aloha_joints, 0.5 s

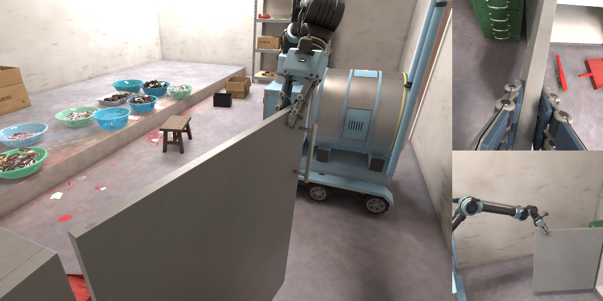R joints -104 49 114 -17 61 32, 73 983 756, 12 53 -84, 97 -23 0, 18. Camera -42 1594 986, 36 -81 -46, -91 -40 -1
[-1.818, 0.849, 1.992, -0.299, 1.071, 0.552, 0.15]

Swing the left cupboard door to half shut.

[-1.660, 0.776, 2.047, -0.071, 1.009, 0.106, 0.10]
